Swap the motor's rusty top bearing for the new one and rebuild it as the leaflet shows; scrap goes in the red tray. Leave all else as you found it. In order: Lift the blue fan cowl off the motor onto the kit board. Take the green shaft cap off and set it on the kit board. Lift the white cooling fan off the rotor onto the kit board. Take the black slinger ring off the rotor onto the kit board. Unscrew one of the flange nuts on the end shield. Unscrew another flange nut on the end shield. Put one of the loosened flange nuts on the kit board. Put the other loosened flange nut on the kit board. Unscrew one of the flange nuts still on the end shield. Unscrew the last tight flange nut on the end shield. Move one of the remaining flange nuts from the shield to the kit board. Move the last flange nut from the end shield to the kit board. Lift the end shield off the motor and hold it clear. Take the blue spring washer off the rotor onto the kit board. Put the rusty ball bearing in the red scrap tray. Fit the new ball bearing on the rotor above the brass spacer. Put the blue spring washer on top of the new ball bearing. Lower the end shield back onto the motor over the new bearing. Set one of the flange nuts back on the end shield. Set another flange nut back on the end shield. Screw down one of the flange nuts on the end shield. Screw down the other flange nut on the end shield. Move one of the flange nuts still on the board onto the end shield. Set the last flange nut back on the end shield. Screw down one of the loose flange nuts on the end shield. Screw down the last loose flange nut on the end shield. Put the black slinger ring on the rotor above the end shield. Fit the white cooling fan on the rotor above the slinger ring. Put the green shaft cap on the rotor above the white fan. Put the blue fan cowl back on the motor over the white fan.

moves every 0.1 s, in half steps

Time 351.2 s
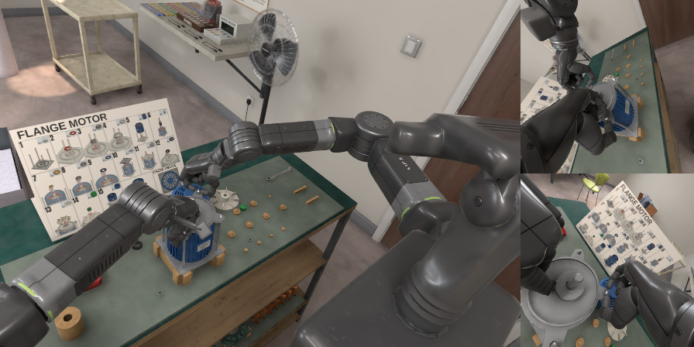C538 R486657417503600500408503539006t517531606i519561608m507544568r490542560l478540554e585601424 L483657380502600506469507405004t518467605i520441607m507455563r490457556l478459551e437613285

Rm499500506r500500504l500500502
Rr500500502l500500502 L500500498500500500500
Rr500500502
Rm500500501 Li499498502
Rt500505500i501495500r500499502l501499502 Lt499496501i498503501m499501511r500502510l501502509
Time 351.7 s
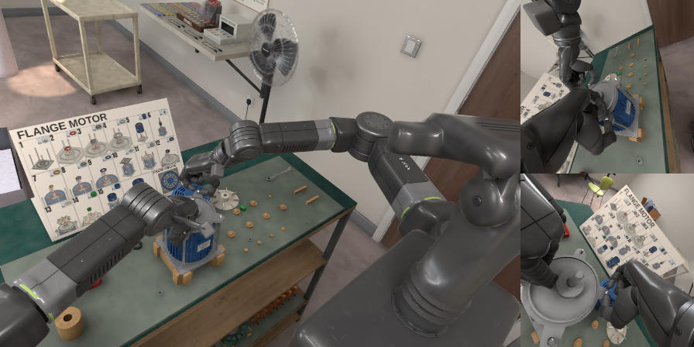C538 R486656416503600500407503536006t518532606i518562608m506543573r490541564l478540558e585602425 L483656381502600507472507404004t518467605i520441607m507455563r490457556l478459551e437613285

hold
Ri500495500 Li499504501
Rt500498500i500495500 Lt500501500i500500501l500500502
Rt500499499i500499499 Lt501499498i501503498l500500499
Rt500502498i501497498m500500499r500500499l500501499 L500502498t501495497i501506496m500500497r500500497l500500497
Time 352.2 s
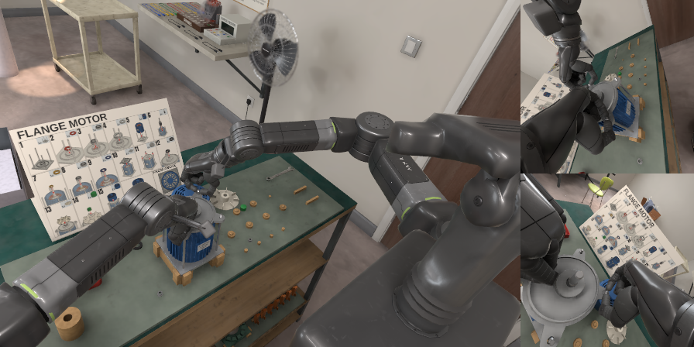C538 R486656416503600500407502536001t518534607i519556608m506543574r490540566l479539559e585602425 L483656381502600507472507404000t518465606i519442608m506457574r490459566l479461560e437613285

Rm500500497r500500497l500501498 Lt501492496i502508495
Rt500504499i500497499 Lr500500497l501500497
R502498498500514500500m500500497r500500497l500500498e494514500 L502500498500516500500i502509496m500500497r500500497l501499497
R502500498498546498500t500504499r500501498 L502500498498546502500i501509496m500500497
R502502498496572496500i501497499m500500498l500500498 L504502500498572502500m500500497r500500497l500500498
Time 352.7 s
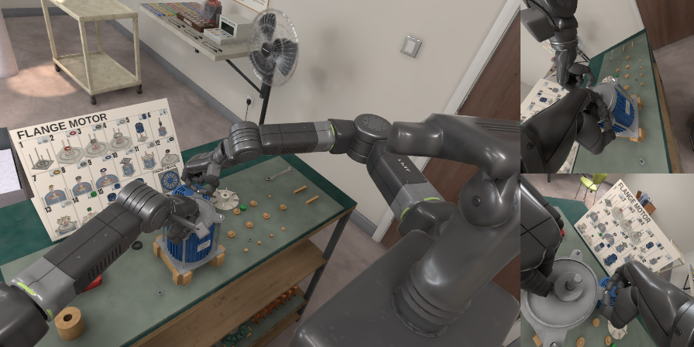C538 R486656416503600498413503549000t517535606i519556607m506543570r490540562l478539557e584603424 L482656381503600506459506409000t518464605i520443608m506457569r490460561l479460555e437613286

R502500498498566496500 L504500498500566500500m500500497r500499497l500500498
R502500498500536498500 L504500498500536498500
Rt502504498i500496498r500500499 Lm501500497r500499497l500499498
L504502498500504500500
Rt502506498i500495497m500501498r500500498l501501499
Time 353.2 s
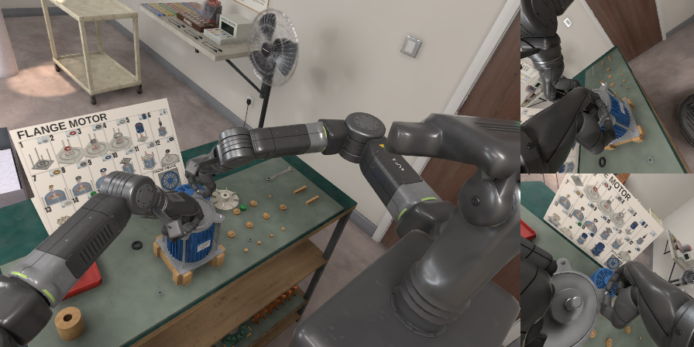C538 R486656416504600497431505572000t516535606i519556608m506543569r490541561l478540555e578602423 L483656381505600505435507425000t519464605i519443608m507457565r490459557l479459552e438615289

Lt499492496m500499498r500499499l500499499
R502500498500506500500t502507497i501493496m500501498r500501498l500501498 L504502498500508500500
R502500498498544498500 L504502498498544504500e511528533
R504502498498582498500t503508497i502492496m500500498r499501498l500501498 L506502498496582506500
R502500496498572500500 L506502498498574502500
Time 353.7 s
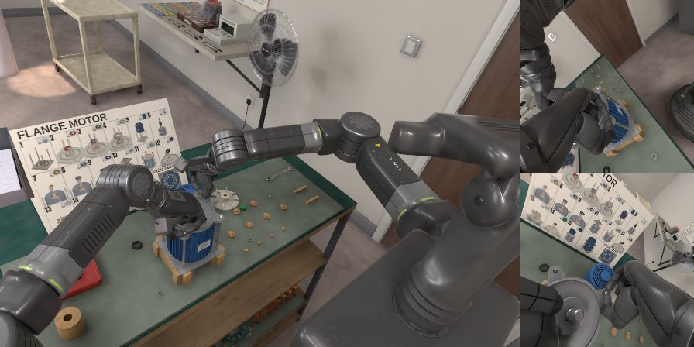C538 R487656416503600495454506589000t516535606i519556608m506545566r490542559l478541553e573601421 L483656381503600502416504446000t519465606i519443608m507456563r490458557l478458551e440619296

R502500496500532500500t504510495i502491495m500500497r500501498 L504502498500536500500
hold
hold
R500502496500548500500 L504502496498548504500
R502502494500588500500 L506502496497590508500
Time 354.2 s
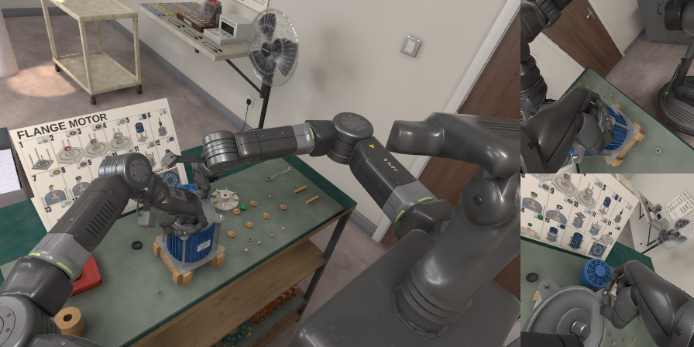C538 R487656416501600494478506597000t516535606i520555608m506545563r490543557l478542552e568602419 L483656381502600501405503469000t518464605i519443608m507456563r490458557l478458551e442619302

R500502494500572500500 L504500498498574504500
R498502498500530500500t504509496r499500499l500500499 L504500500500532500500
hold
R500502498
hold
hold
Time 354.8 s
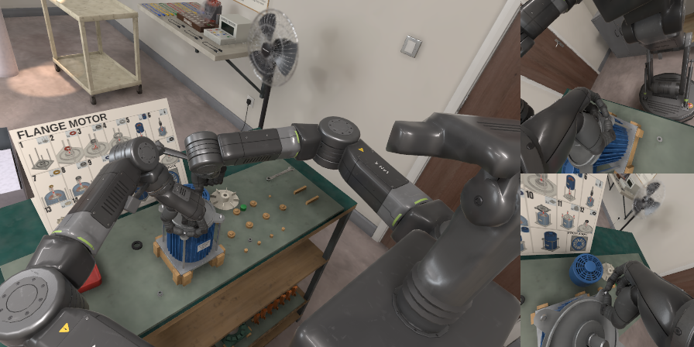C538 R487656416499600494509506599000t516535606i520555608m506545563r489543556l478542551e562603415 L484656381501600500400501501000t518464605i520444608m507456563r490458557l478458551e446619310

R498500498t502505498i500496498 Lt500496498i500504497
Rt500501500i500499500 L504498500t500501500i500501500
R500498498t500499500i500501500 Li500499500
R500496498t500498500i500502500 L502494500t500502500i500498500
R500486498t500496501i500503500 L502484500t500502500i500497500
R502474498t500496500i500503500 L504474498500500502500t500503500i500497500
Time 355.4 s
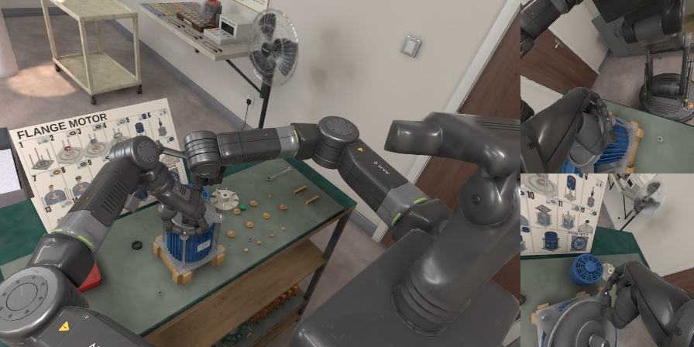C538 R487655416499600493509507599003t516533606i520557608m506545563r489543556l478542551e561603415 L483655381501600500400501501003t519466605i519442608m507456563r490458557l478458551e446619311

R502470498t501498500i499505500m500499504r500499504l500499501 L504472498t500501501i500496500m500501504r500501502l500501502
R502476498m500499507l501498505 L504476498t499501501i499497500m500501507r500501504l500501503
R502486500m500498507r501497504l500499504 L502484498m500501508l501503504
R502494500t501501501i499501500m500500506r500499505l500499503 Lm500500506r500501506l501501505e500492502
Rm500500504r500499505l500500502 Lm499500504l500500503
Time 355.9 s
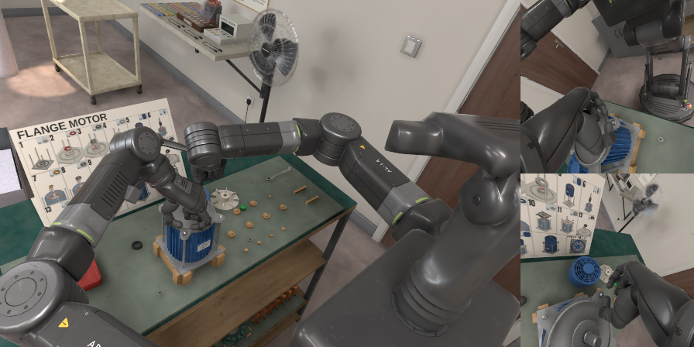C538 R487651416499600494509506599006t517531606i518562608m506543571r490540561l478540555e561601415 L484651381500600499400500501006t518468606i518438608m507457571r490459561l479461556e446616311

R502498498m500501503r500500504 Lm499500503r500501505l500500503
Rl501500502 Lr500500502
Rr500500501 Lr500500502
Rr500500501l500500502 Ll500500501
Rl500500502 L504498500
R504498500
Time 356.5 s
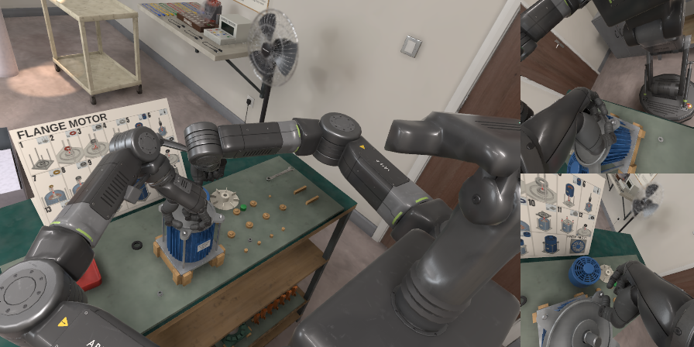C538 R487651416499600494509506599006t517532607i518563608m506544574r490540566l478540559e561601415 L484651381500600499400500501006t518468606i518438608m506457574r490460566l478461559e446616311

hold
hold
hold
R522488498502476500500 L491484487500476500500
R540482499502448502500 L480470476500450500500
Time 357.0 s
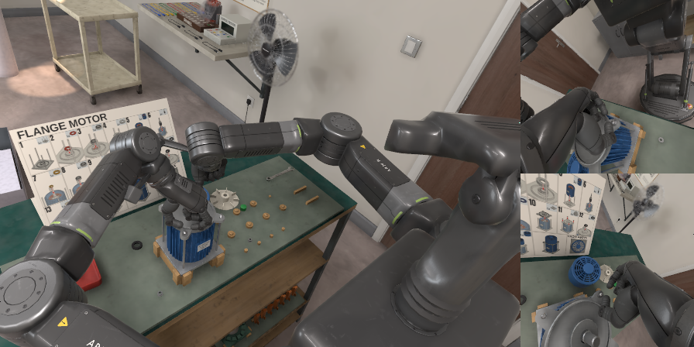C538 R488650416500600494504506600006t517532607i518563608m506544574r490540566l478540559e563600416 L483650380500600499400500496006t518468606i518438608m506457574r490460566l478461559e445616310

R552488500502434502500e595488542 L471472466500436500500e463488415
R552502498500432502500e597498536 L471488464500434500500e467488411
R546518500500434502500e590512529 L471510466500434500500
R540530501500432502500e590526523 L472524470500434500500
R540544501500432502500e593532519 L478534476500436500500
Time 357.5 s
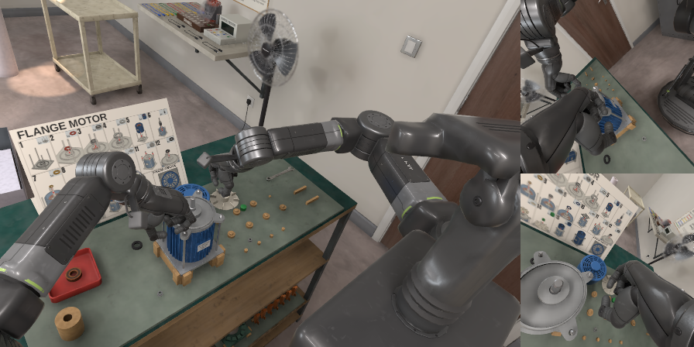C538 R500652416501600495447505585006t517532607i518563608m506544574r490540566l478540559e587601425 L476649372500600499419500442006t518468606i518438608m506457574r490460566l478461559e438614287

R542552501500432502500e591532513 L485538485500436500500
R544556501502432502500e586532507 L493544489500436500500
R540552501502434504500 L497550492500434500500
R538554499500434502500 L497562492500434500500
R536552499500432502500 L495568492500434500500
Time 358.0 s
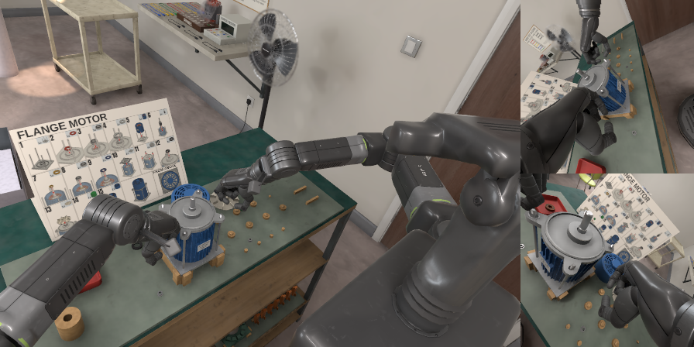C538 R510666416502600497408503540006t517532607i518563608m506544574r490540566l478540559e608609427 L473662369500600499464499407006t518468606i518438608m506457574r490460566l478461559e437616274

R534550501500432502500 L494566494502434502500
R534548501502432502500 L496560494502436502500
R536550501502432502500 L498556494500434500500
R536550501502432502500 L498556496500434500500
R536550501502432502500 L498556496500434502500
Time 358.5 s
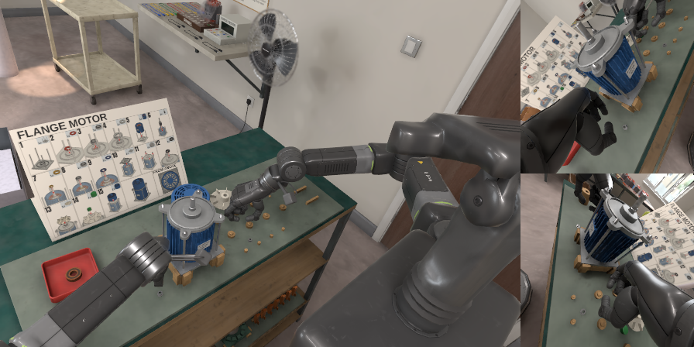C538 R519680417502600499402502481006t517532607i518563608m506544574r490540566l478540559e617615425 L472678368501600499521499402006t518468606i518438608m506457574r490460566l478461559e438625275

R534548499500432504500 L498556496500434502500
R532546499500436504500e494528498 L496552496500438502500
R528540498502442502500 L496546496500446502500
R516522497502464500500 L498528496500466502500
R506508496500486500500
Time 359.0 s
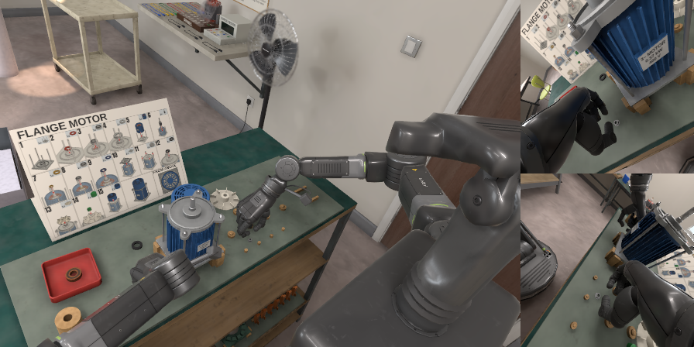C538 R526691417500600500423500436006t517532607i518563608m506544574r490540566l478540559e616622425 L471691367500600500564500423006t518468606i518438608m506457574r490460566l478461559e442637282

hold
L500498496500500500500
hold
hold
hold
R500498500 L498500498
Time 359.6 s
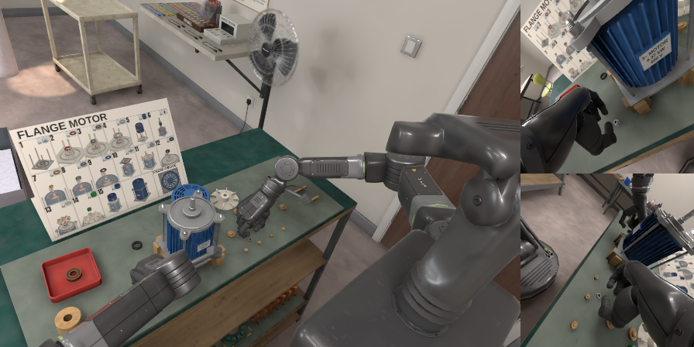C538 R526691417500600500423500436006t517532607i518563608m506544574r490540566l478540559e616622425 L471691367500600500565500424006t518468606i518438608m506457574r490460566l478461559e442637283

hold
L500498498
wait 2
R500510498 L500510498
R500522498 L500524498
R500532496 L502532498
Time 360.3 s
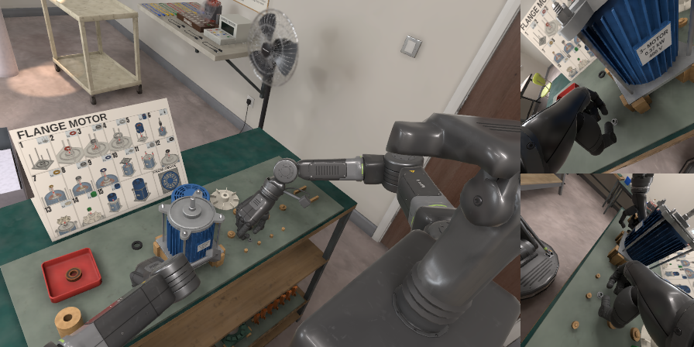C538 R526694417500600500423500436006t517532607i518563608m506544574r490540566l478540559e615623425 L471694367500600500565500424006t518468606i518438608m506457574r490460566l478461559e442638282

R500532496 L502532498
R500528498 L502528498
R500520498 L502520498e502504500
R500510498502498500500
L500502498
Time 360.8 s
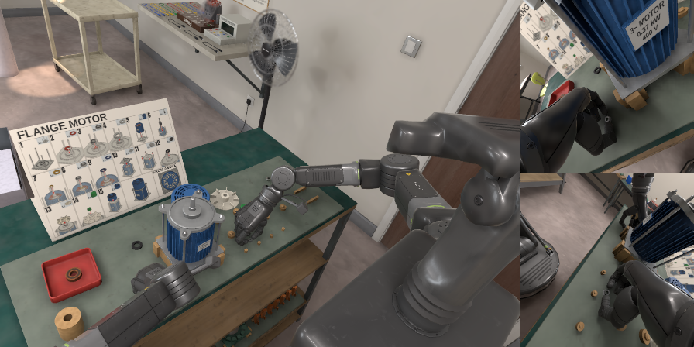C538 R526700417500600501424500435006t517532607i518562607m506544574r490540566l478540559e614626424 L471700367500600500565500424006t518468606i518438607m506457574r490460566l478461559e443641282

hold
hold
R502496498t500502499i500497500 L500496498t500497500i500502501
R502494498t500505500i500495501 L500494498t500495500i500504500
R500492498 L500494498i500505500
R500494498t500503500i501495500 Li500505500
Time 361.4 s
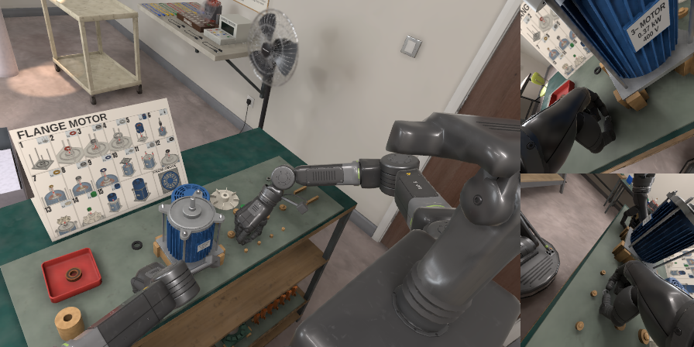C538 R526699417500600501424501435000t517536607i518558609m506544574r490540566l478540559e614626424 L471699367500600500565500424000t518464606i518442608m506457574r490460566l478461559e443640282

Ri501494500 Li501505500
Rt500497499i500498499 Lt500503499i500501499
Rt500499499i500498498m500500499r500500498l501500499 Lt500501499i500501498m500499498r500500498l501500499
Rm500500497r500500497l501500498 Lm500500497r500500497l501500497
Rt500502499i500497499 Lt500498500i500502500
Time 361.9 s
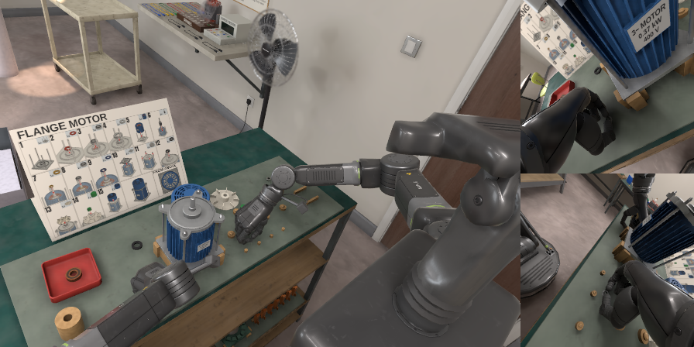C538 R526699417500600501424501435000t517535606i519556607m506544572r490540564l479540558e614626424 L471699367500600500565500424000t518465605i519444607m506457572r490460564l479461557e443640282

R500496498m500500497r500500497l500500498 L502496498i500502500m500500497r500500497
R500488498m500500497r500501498l500500498 L502488498l500499498
R500480498r500501498 L502480498i500502499r499499498
R500470498 L500470498t500498499m500500499
R500468498 L500468498r500499499
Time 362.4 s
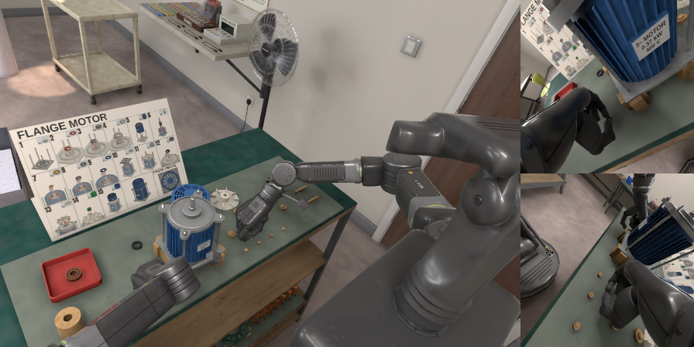C538 R526695417500600501424501435000t517535606i519555608m507544569r490541561l479540556e615625424 L471695367500600500565500424000t518465606i519444607m506456569r490459561l479460555e443639282

R502476498 L500476498
hold
hold
hold
R496490496500498500500 L500490500500498500500
R494480494500494500500 L500480502500494500500
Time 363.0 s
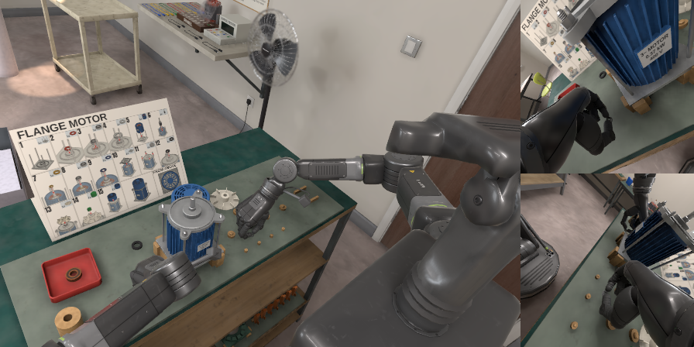C538 R525692417500600501425501434000t517535606i519555608m507544568r490541561l479540556e615624424 L471692367500600500565500424000t518465606i519444607m506456569r490459561l479460555e442638283

R493466491500490500500e488484505 L500468506500490500500
R491458489500486500500e488480505 L500460506500488500500
R487446487500482500500e479478506 L501448508500484500500
R485436485500480500500 L499438510500480500500e499476536
R483428483500476500500 L499430514500478500500e499472540
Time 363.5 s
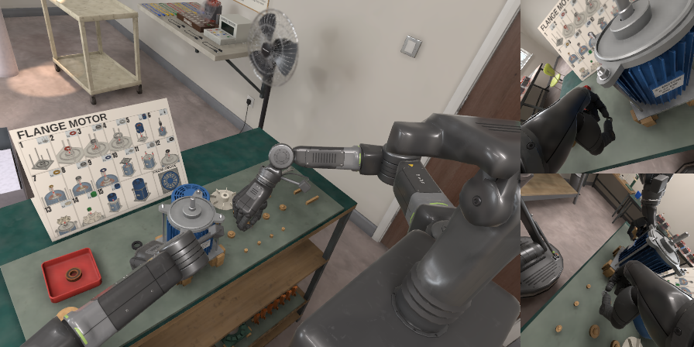C538 R522679414500600501435500424000t517535606i519555608m507544568r490541561l479540556e611619426 L470680370500600500575500434000t518465606i519444607m506456569r490459561l479460555e442635288

R481422480500474500500 L499424514500476500500
R481422480500476500500 L499422514500474500500
R479420480500478500500 L499420516500474500500e506466551
R477420480498478498500 L499420518500476500500e504446550
R476422478498476498500 L498422520500476502500e502426548
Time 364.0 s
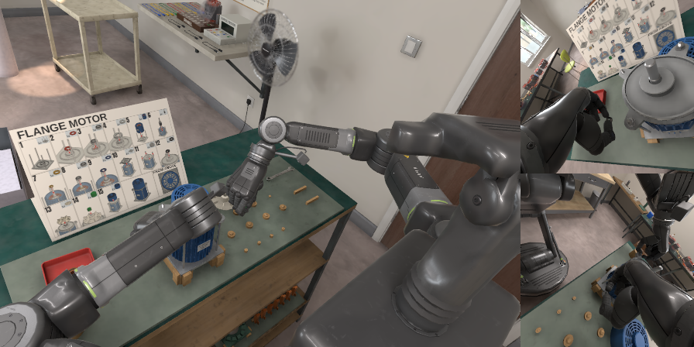C538 R518661410500600500451500413000t517535606i519555608m507544568r490541561l479540556e603612427 L470662374500600500587500451000t518465606i519444607m506456569r490459561l479460555e443626300

R474430474500474500500 L496426528500474502500e508418551
R470442470500472500500 L495434538500472500500e516416553
R461456463500472500500 L496448550498472500500e522420554
R451472456500472500500 L493462558500472500500e533428561
R453494460500476500500 L493480564500474500500e536438557
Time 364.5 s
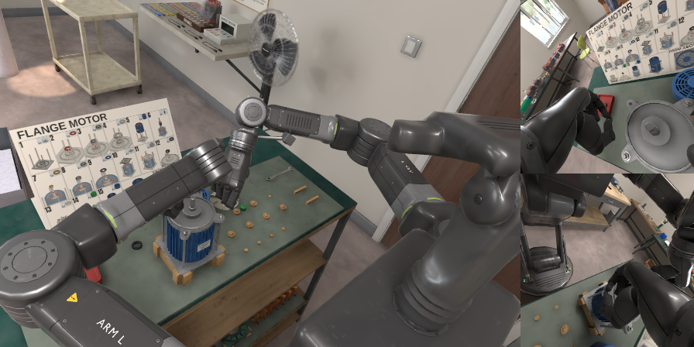C538 R507648401500600500476500403000t517535606i519555608m507544568r490541561l479540556e587606425 L468647387500600500597500476000t518465606i519444607m506456569r490459561l479460555e448605314

R461512465500482500500 L491490563500476500500e542448555
R474518474500486500500 L494506554502480500500e538464547
R483514481500490500500 L497520538502482500500e531480537
R493508489 L498526522502486500500e522500528
L499520512502490502500e515508519
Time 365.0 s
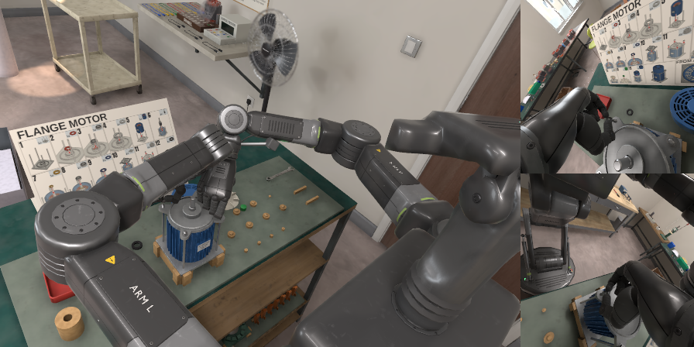C538 R501652396500600500485500401000t517535606i519555608m507544568r490541561l479540556e577607423 L467651398500600500600500492000t518465606i519444607m506456569r490459561l479460555e456597325

L500512504
R500498496 L500504500500498500500
hold
hold
L502498496
hold
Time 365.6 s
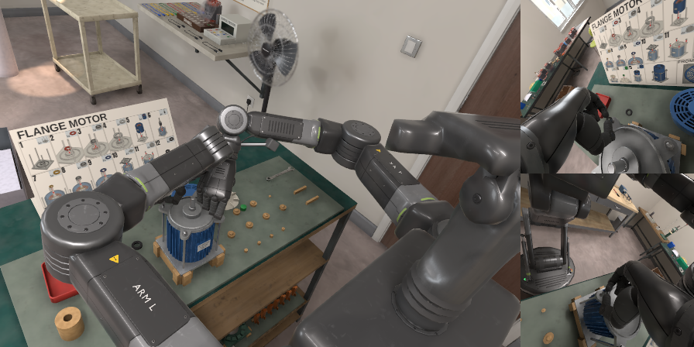C538 R501652396500600500485500401000t517535606i519555608m507544568r490541561l479540556e578607423 L467652399500600500600500493000t518465606i519444607m506456569r490459561l479460555e457598326

hold
R502500498 L500500496
R502502498 L500502496
R502504498 L500502498
R502504498 L500502498
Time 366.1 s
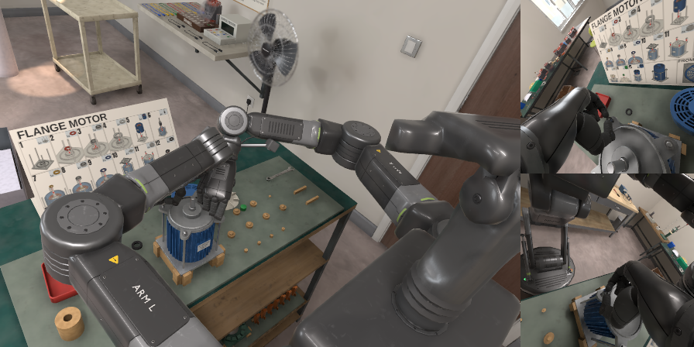C538 R502653396500600500485500401000t517535606i519555608m507544568r490541561l479540556e578608423 L467653399500600500600500493000t518465606i519444607m506456569r490459561l479460555e457598326

L500502498
R500502498
R500500498
hold
hold
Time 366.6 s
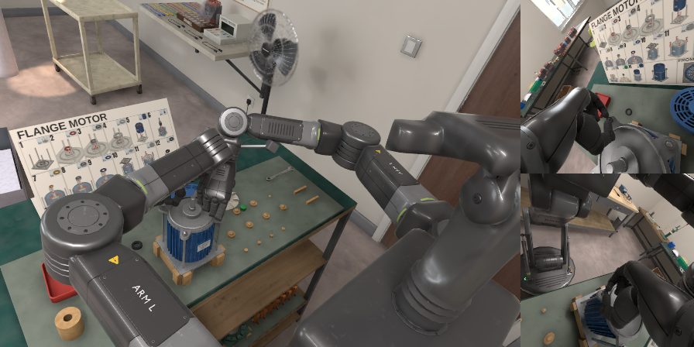C538 R502653396500600500485500401000t517535606i519555608m507544568r490541561l479540556e578608423 L467653399500600500600500493000t518465606i519444607m506456569r490459561l479460555e457599326

L500500498
hold
L502502498
hold
hold
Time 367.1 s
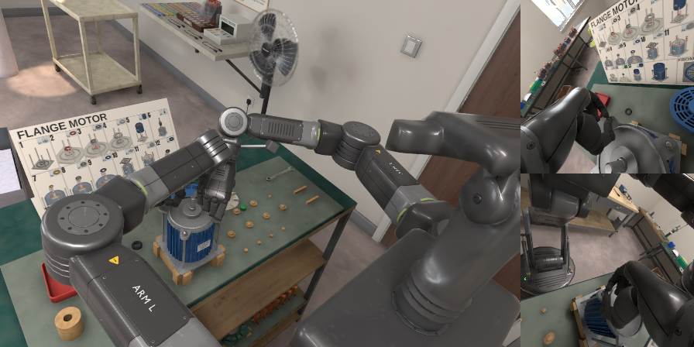C538 R502653396500600500485500401000t517535606i519555608m507544568r490541561l479540556e578608423 L467654399500600500600500493000t518465606i519444608m506456569r490459561l479460555e457599326

hold
hold
hold
L502496496
hold
hold
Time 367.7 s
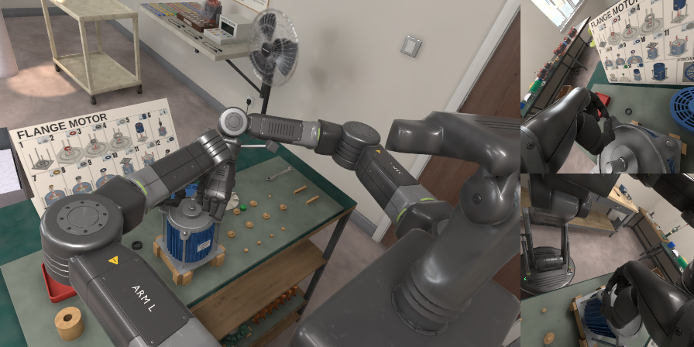C538 R502653396500600500485500401000t517535606i519555608m507544568r490541561l479540556e578608423 L467654399500600500600500493000t518465606i519444608m506456569r490459561l479460555e457599326

hold
R500496498 Li500503499
R500494498
R500492498
R502492498
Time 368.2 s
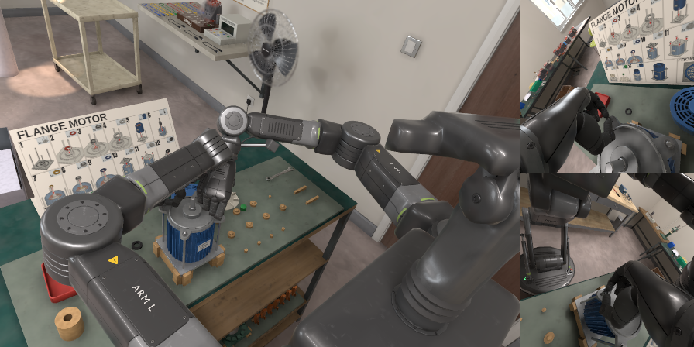C538 R501652396500600500485500401000t517535606i519555608m507544568r490541561l479540556e578608423 L467653399500600500600500493000t518465606i519444608m506456569r490459561l479460555e457599326

hold
hold
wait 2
R500498496
hold
R502498496
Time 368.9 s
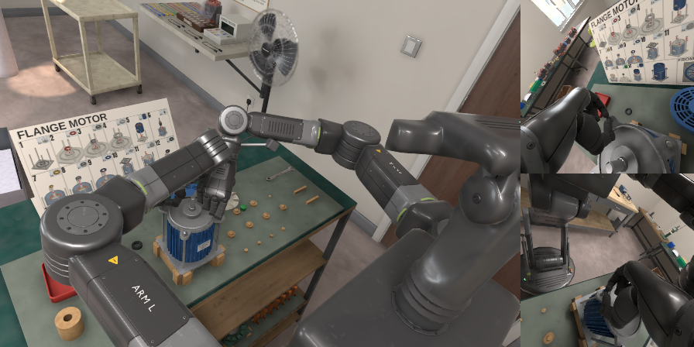C538 R502652396500600500485500401000t517535606i519555608m507544568r490541561l479540556e578608423 L467653399500600500600500493000t518465606i519444608m506456569r490459561l479460555e457599326

hold
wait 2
R500498498
R498500498
R498502498502498502500
R500502498
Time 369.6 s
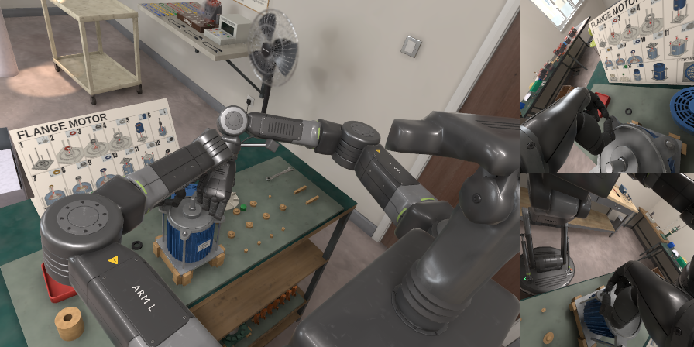C538 R501652396500600500485500401000t517535606i519555608m507544568r490541561l479540556e578608423 L467653399500600500600500493000t518465606i519444608m506456569r490459561l479460555e457599326

R502502498500500500500
hold
hold
hold
hold
